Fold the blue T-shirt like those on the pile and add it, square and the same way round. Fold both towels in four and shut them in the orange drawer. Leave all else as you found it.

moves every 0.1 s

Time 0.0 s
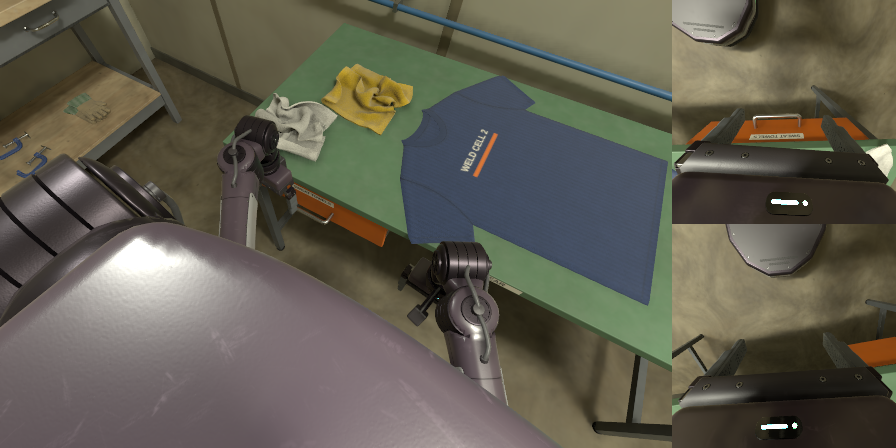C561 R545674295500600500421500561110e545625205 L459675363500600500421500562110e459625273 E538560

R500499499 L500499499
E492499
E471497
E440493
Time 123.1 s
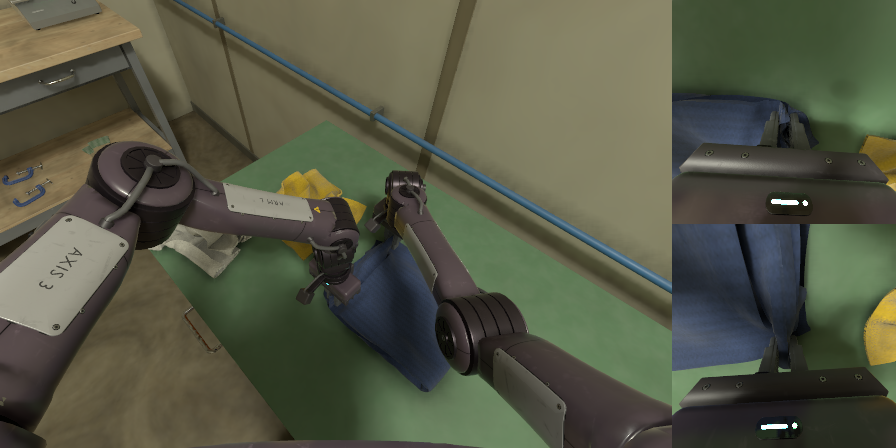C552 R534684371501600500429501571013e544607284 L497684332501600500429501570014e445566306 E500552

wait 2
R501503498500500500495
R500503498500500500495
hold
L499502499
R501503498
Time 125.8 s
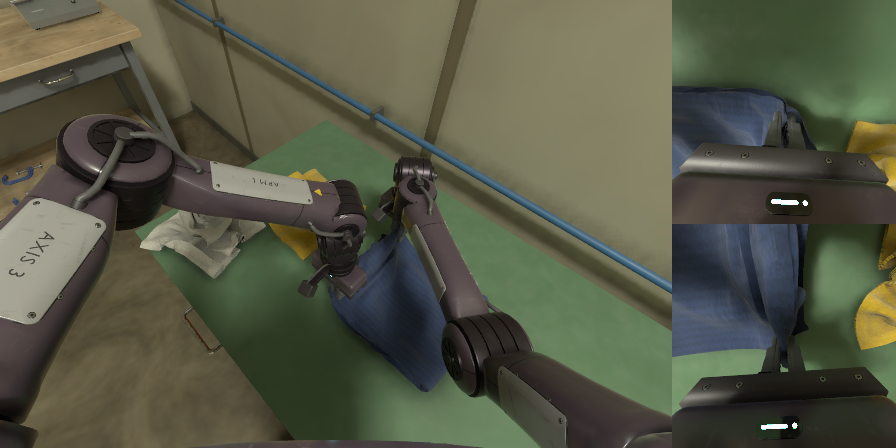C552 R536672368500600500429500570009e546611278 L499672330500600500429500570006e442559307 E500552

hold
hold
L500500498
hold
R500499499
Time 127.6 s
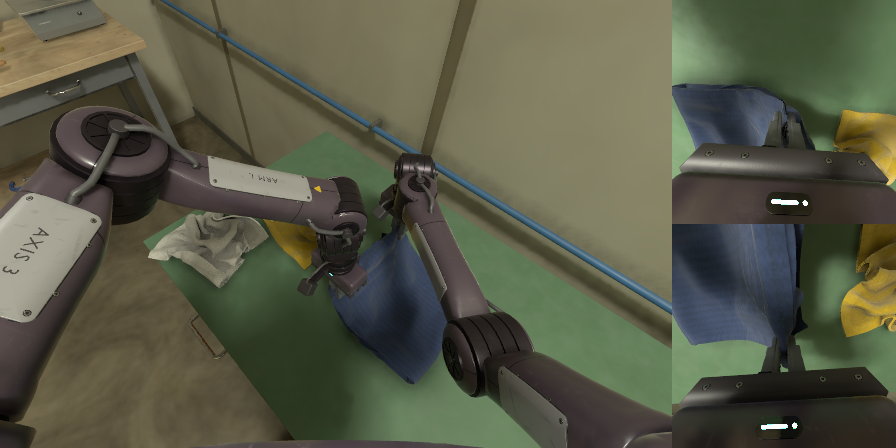C552 R536670368500600500429500570009e546612278 L499670329500600500429500570006e442558307 E500552

R500480499e499476504 L500480499e503482500
R500479499e499476504 L500479499e502481500
R500479498e499477504 L499479499e502482500
R500479498e499477504 L499480499e502482500
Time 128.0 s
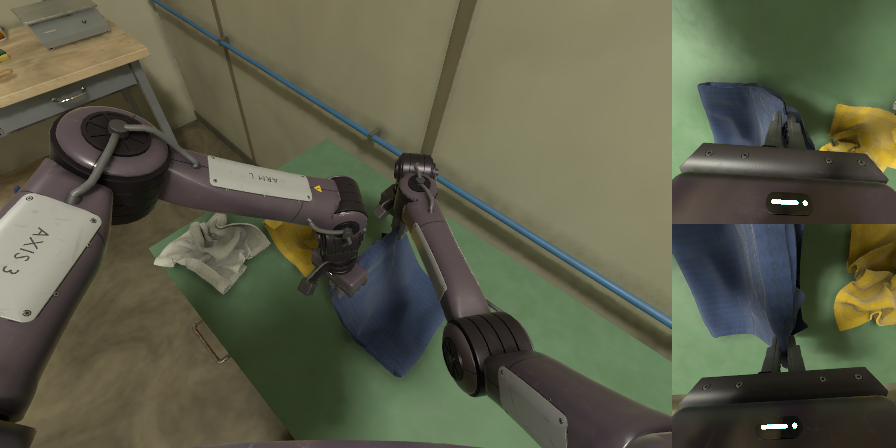C552 R536670368500600500429500570009e546612278 L499670329500600500429500570006e442558307 E500552

R499483498e499477504 L499484498e504484500
R499490499e498481504 L499491498e504490500
hold
hold
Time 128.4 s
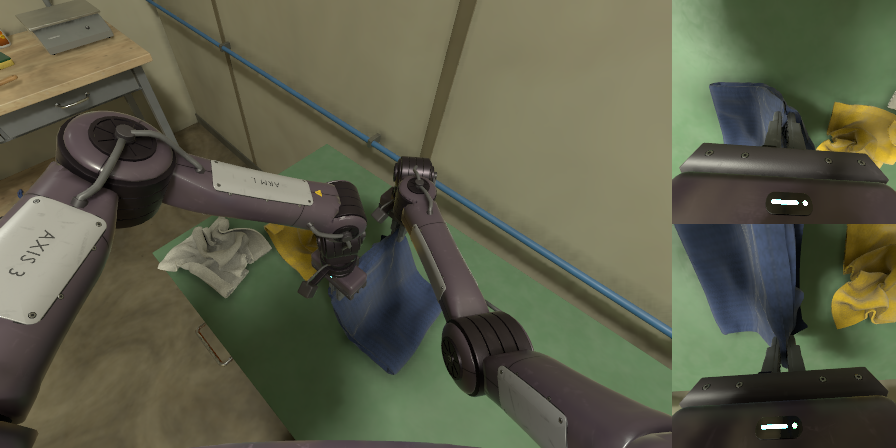C552 R536672368500600500429500570009e546611278 L499672329500600500429500570006e443558307 E500552

R500498499
hold
hold
hold
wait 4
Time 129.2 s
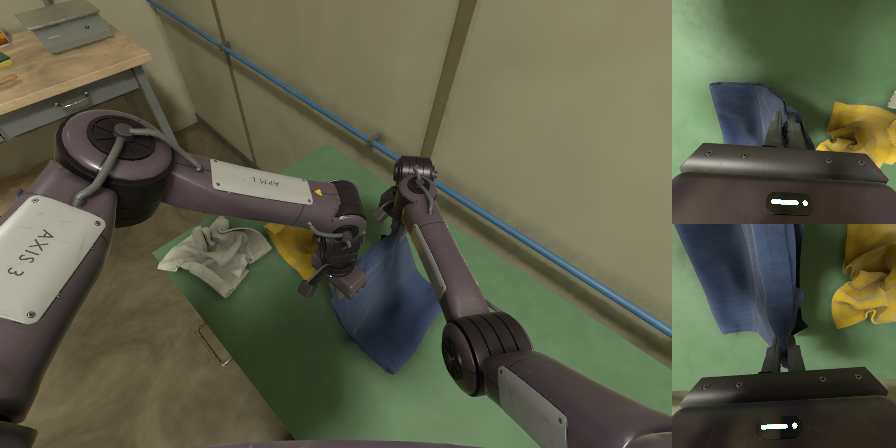C552 R536672368500600500429500570009e546611278 L499671329500600500429500570006e442558306 E500552

R500497498 L500498498
R501494497501501501500 L501494497501500501500
R502490496502501501500 L502490496501500502500
R504485494502500502500 L505485494502501502500
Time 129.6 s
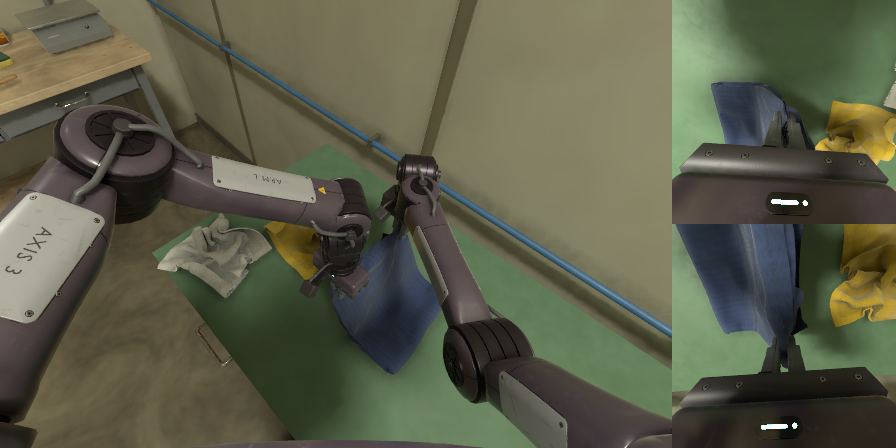C552 R537669367499600502430498571008e546612276 L500669328498600501429498570006e443557306 E500552

R506480493503500503500 L506481492503501503500
R507475491504500504500 L506476491504500504500
R508471490504500504500 L507472491504500505500
R508469490504500504500 L506470492505500505500
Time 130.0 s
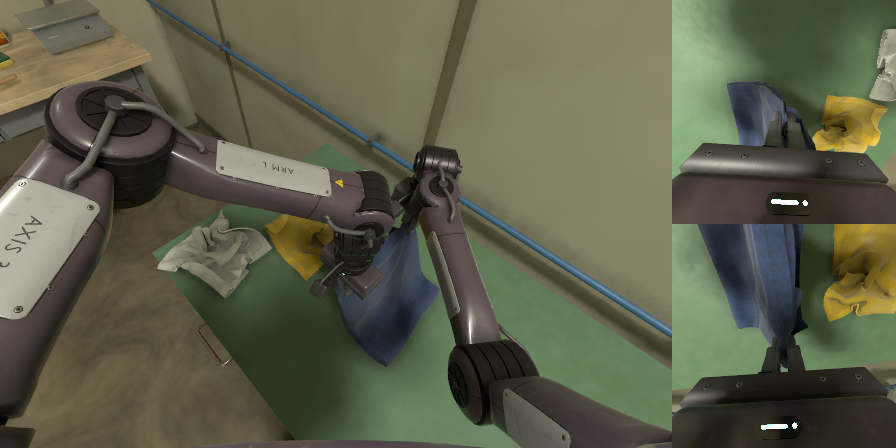C552 R540658364493599508430490571008e548617271 L503658325492599507430489571006e446551307 E500552

R508469490505500505500 L505470493505500505500
R508469490505502505500 L503470495505502505500e512478497
R507469490505504504500 L502469497505504504500e511475496
R507469490505505504500 L501469497505505504500e511472494
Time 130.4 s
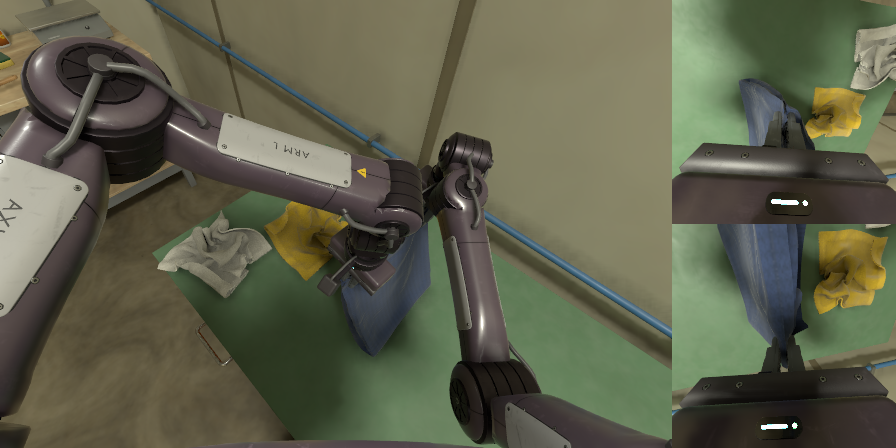C552 R544645360486598516434479572008e548619266 L504645324486598516434479572006e450542305 E500552

R507469490504505504500 L501470497504505505500e511473493
R507469490504506505500 L500469498505505505500e512472491
R508470491505506505500 L500470499505506505500e513469488
R507473491506508504500 L500473500505508504500e509472488
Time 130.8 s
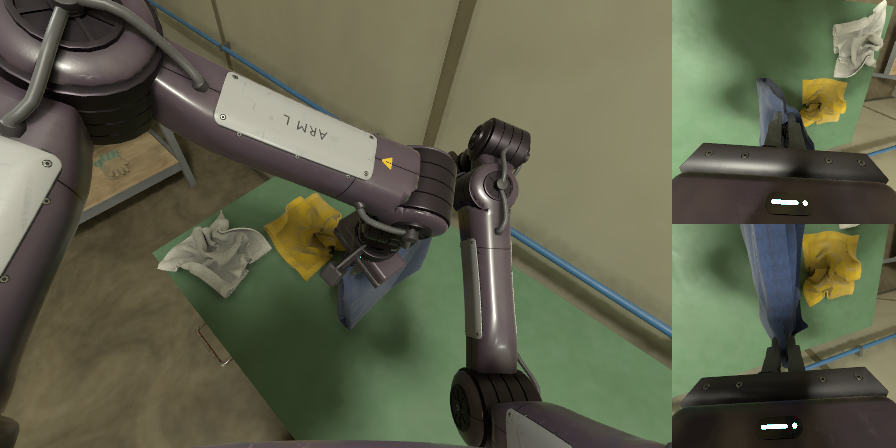C552 R548631357481595525442469576008e548620264 L505631324481595524443469576006e455528301 E500552

R506476490505510503500 L499476501505510503500
R504478491505511502500 L498479503505511502500
R503480492504512501500 L497481506505512502500
R503482492504513501500 L496482508505513502500
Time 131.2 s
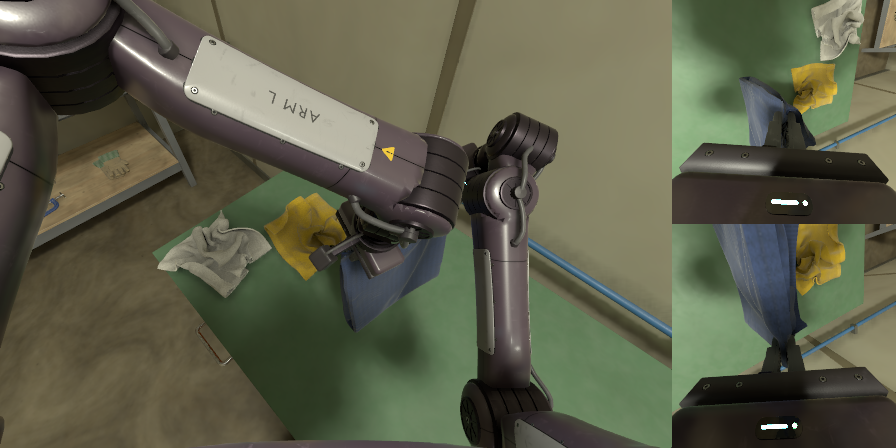C552 R550622353484592535457462582008e551622261 L505622326483592535458462582006e454520298 E500552

R503483491504513502500 L496482509504513501500
R502483491504512502500 L495483511504512501500
R500484491504512501500 L493484512505512501500
R500485490504513501500 L492486514505512502500
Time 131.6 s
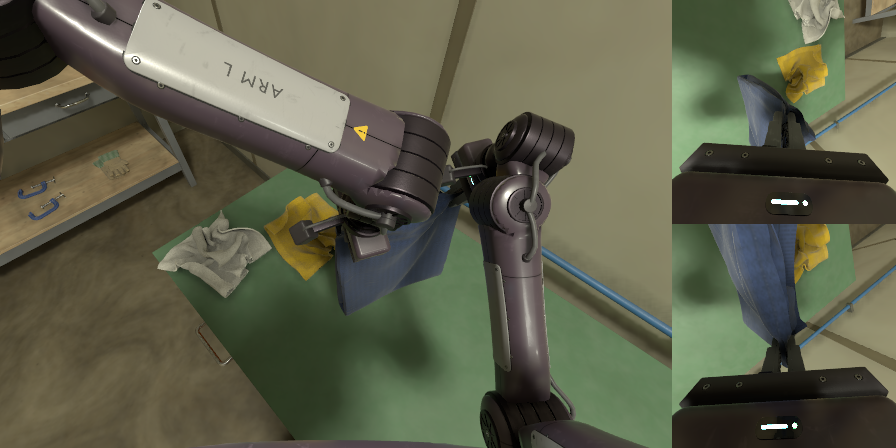C552 R551615350490590543474456586008e557623258 L502615332489589543475455586006e449514296 E500552

R500487490505513502500 L492487516504513502500
R499489491505512502500 L491489517504513501500
R498491491504512502500 L489490518505512501500
R497493492503511501500 L490493517504510501500
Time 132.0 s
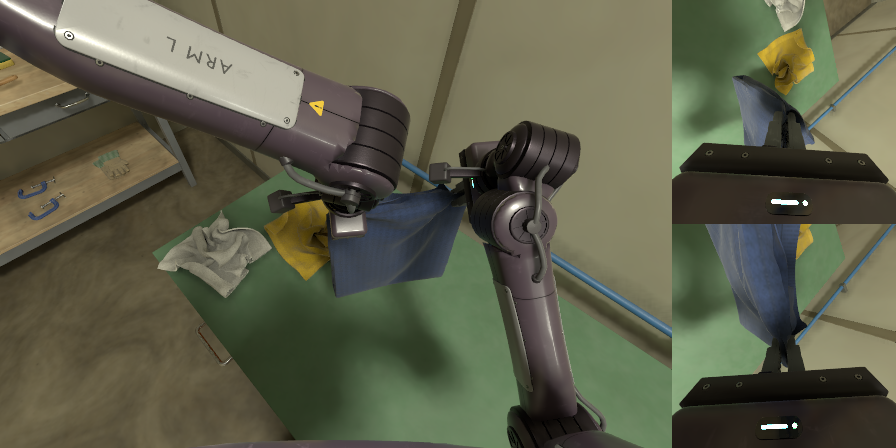C552 R551611346496586550492450586008e565624255 L499611340496586550492450586006e441511295 E500552

R497495494503509501500 L492495514503509501500
R498497495503506501500 L494497510502507501500
R498498496502504501500 L495498507502505500500
R499498497 L497499503
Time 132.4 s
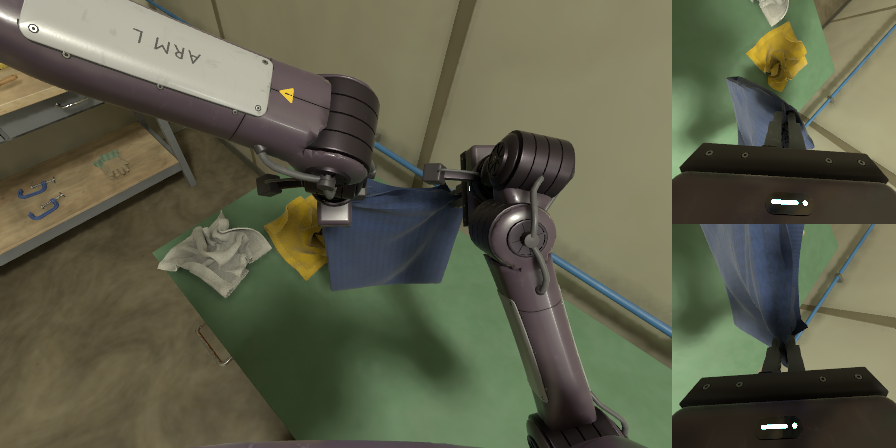C552 R551610345500585553500447585008e571623253 L497610345500585553500447585006e436511294 E500552

R499498498500501500500
R499499498
hold
hold
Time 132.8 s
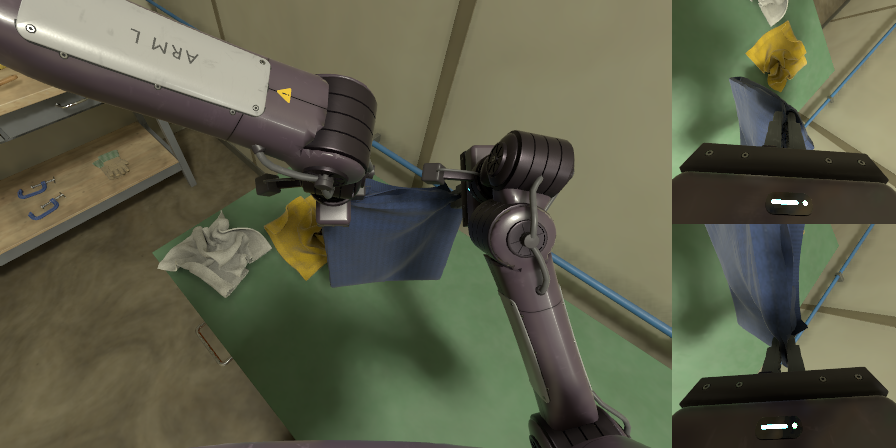C552 R550610345500585553500447585008e571623253 L497610345500585553500447585006e436511294 E500552

hold
hold
R498498498
hold
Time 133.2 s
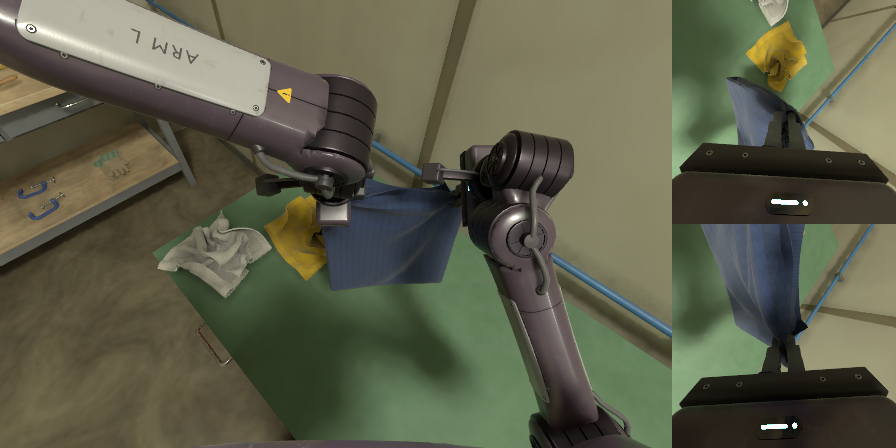C552 R550610344500585553500447585008e572623253 L497610345500585553500447585006e436511294 E500552

R499499499
hold
hold
hold
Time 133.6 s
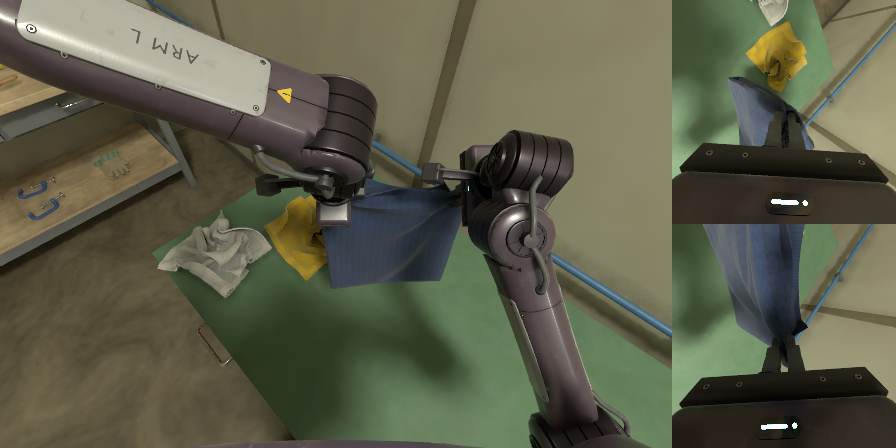C552 R550610345500585553500447585008e571623253 L497610345500585553500447585006e436511294 E500552

hold
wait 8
B499498498
B495494493
B491487487
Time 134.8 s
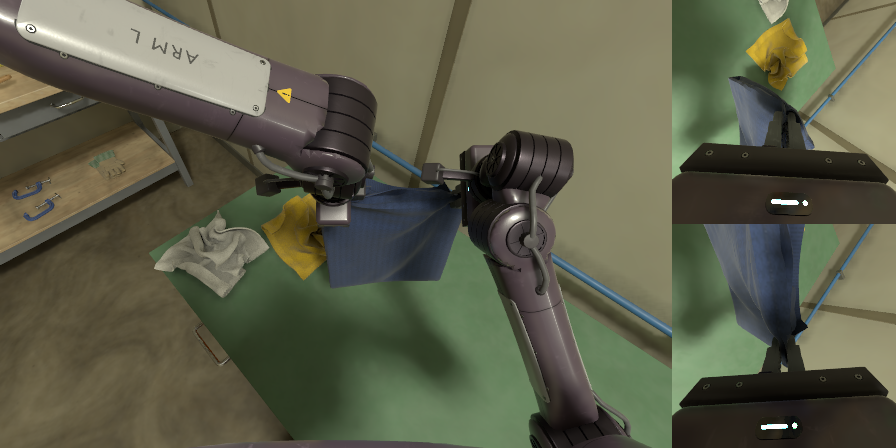C552 R551610344500585553500447585008e573623252 L497611345500585553500447585006e437511293 E500552

B486480480
B481474473
B476469467
B473464462
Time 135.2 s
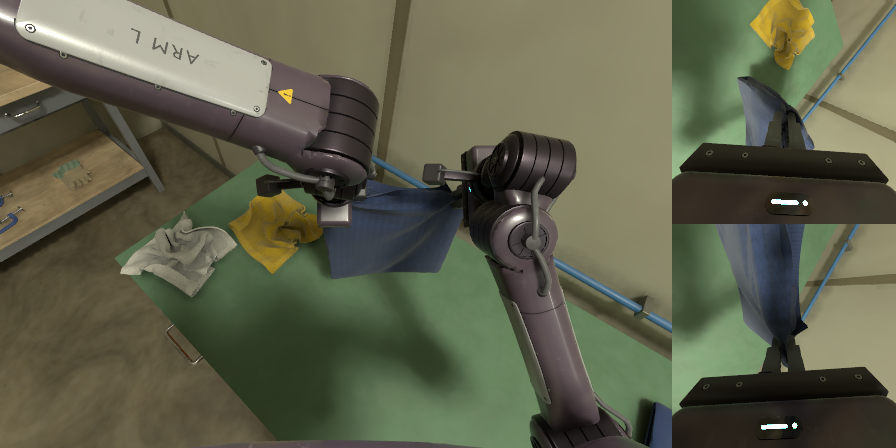C552 R551610344500585553500447585008e570623254 L497610344500585553500447585006e433511294 E500552

B469459458
L499499499500500501500 B466455454
B463452450
B461450446
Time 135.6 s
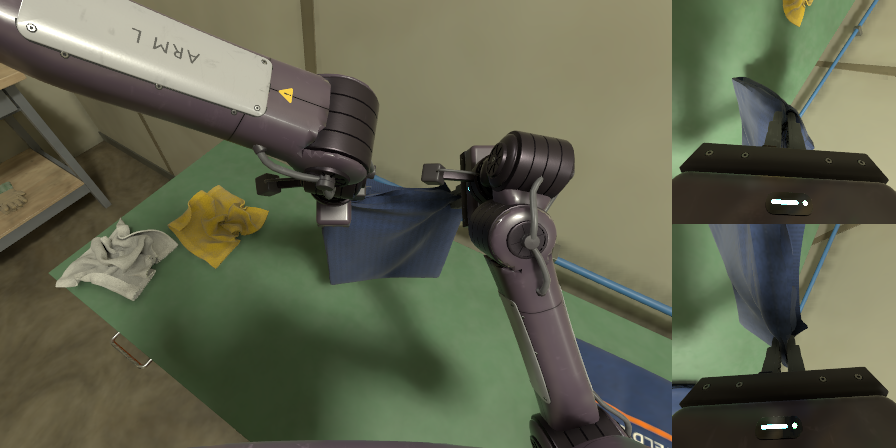C552 R550610344500585553500447585008e568623256 L497610344500585553500447585006e432511294 E500552

B459448443
B457446442
B456445442
B457446442
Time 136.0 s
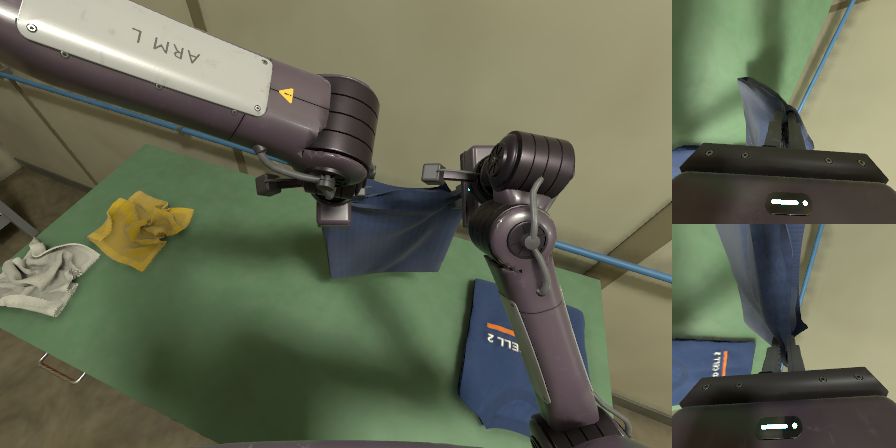C552 R550610344500585553500447585008e567623256 L497610344499585553500447585006e431511294 E500552

B458447442
B459448444
B461450447
B463453450
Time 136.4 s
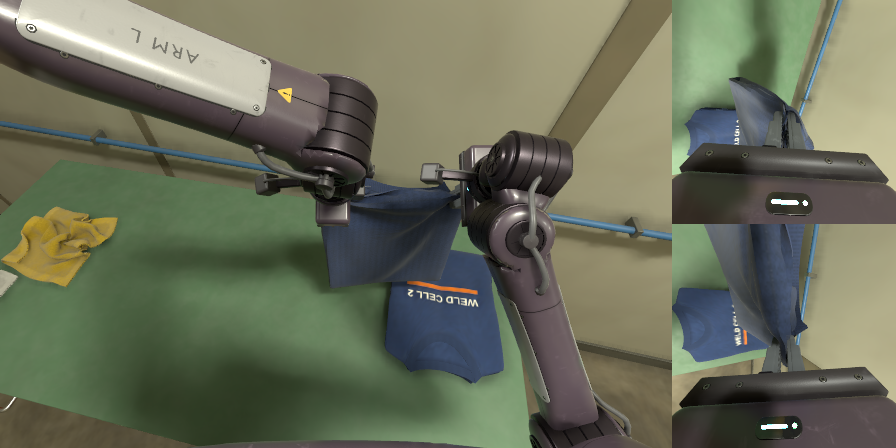C552 R550610344500585553500447585008e567623256 L496610345499585553500447585006e431511295 E500552

B466456453
B469460457
B474465463
B478470468
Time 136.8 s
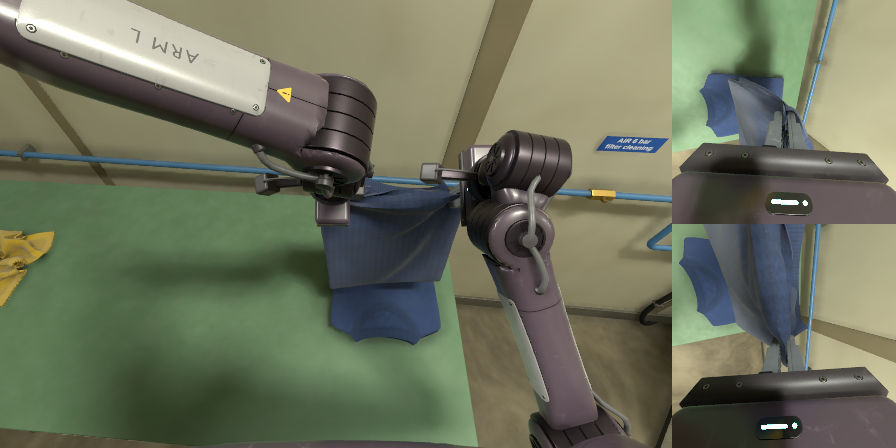C552 R549610345500585553500447585008e568623256 L496610345499585553500447585006e432511295 E500552

B482475474
B486481480
B491487487
B495493494
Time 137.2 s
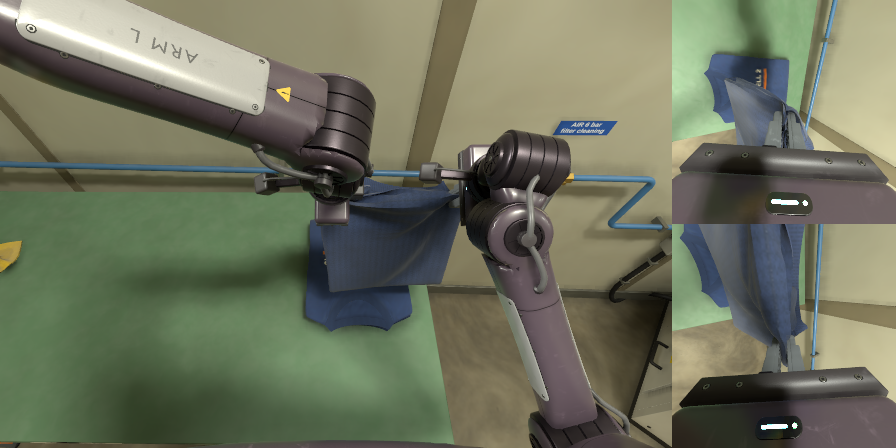C552 R549610345500585553500447585008e570623255 L496610345499585553500447585006e434511295 E500552

hold
hold
hold
hold
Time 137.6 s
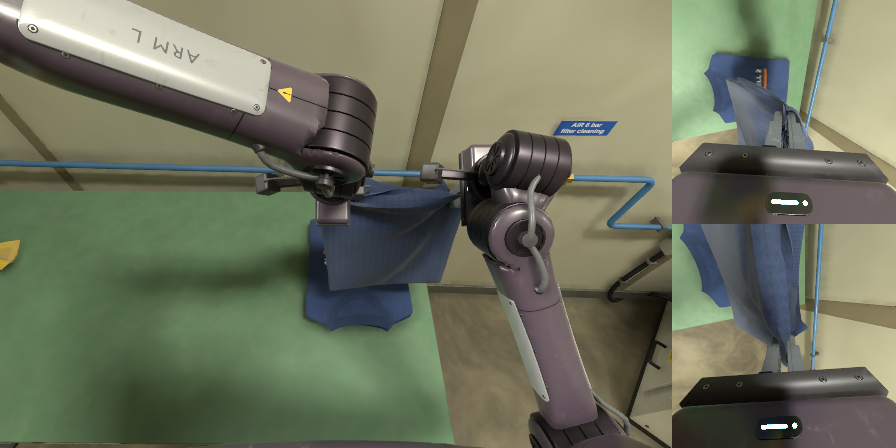C552 R550610345500585553500447585008e572623253 L497610345500585553500447585006e437511294 E500552

hold
hold
hold
hold
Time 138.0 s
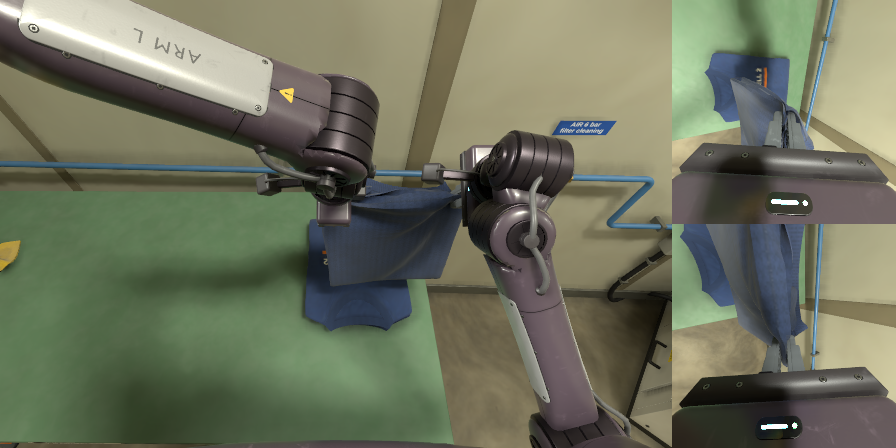C552 R550610345500585553500447585008e571623253 L497610345500585553500447585006e436511294 E500552

hold
hold
hold
hold
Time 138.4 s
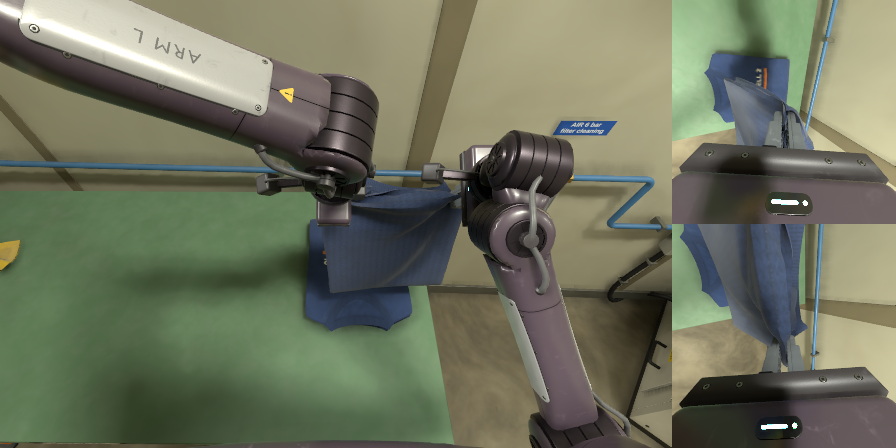C552 R550610345500585553500447585008e572623253 L497610345500585553500447585006e436511294 E500552

hold
hold
hold
hold
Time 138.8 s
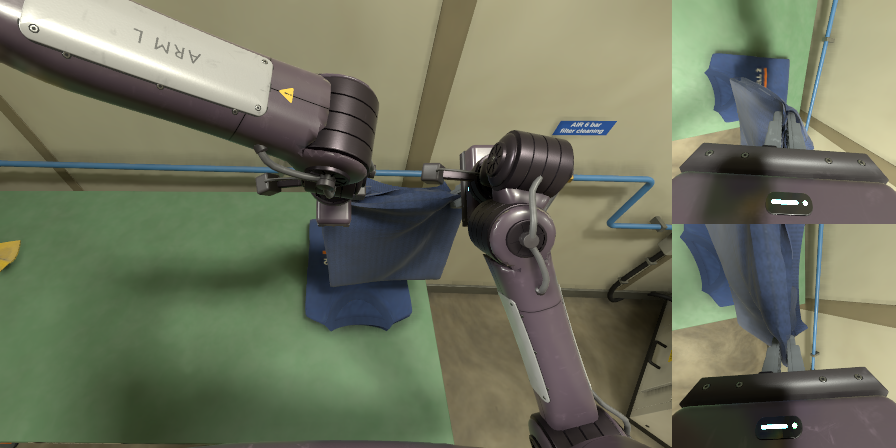C552 R550610345500585553500447585008e571623253 L497610345500585553500447585006e436511294 E500552

hold
hold
hold
hold
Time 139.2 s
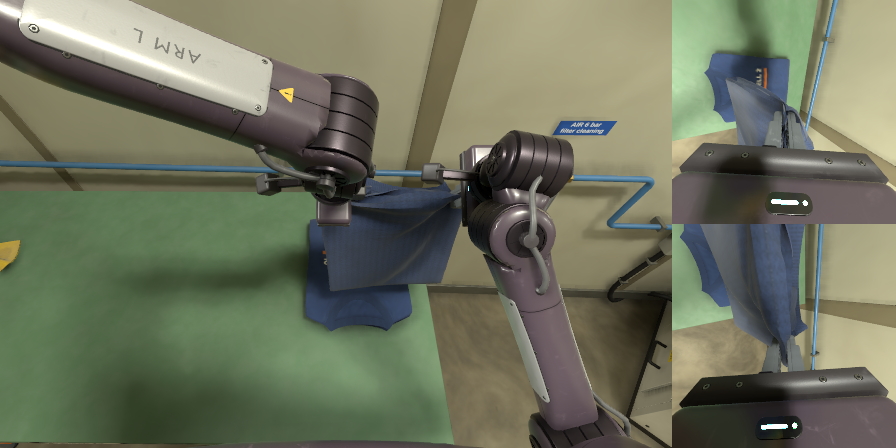C552 R550610345500585553500447585008e571623253 L497610345500585553500447585006e436511294 E500552

R498499501 L499499501
R498499504501500500500 L498499504501500500500
R497499508 L496499508
R496499511502500500500 L495499511502500500500
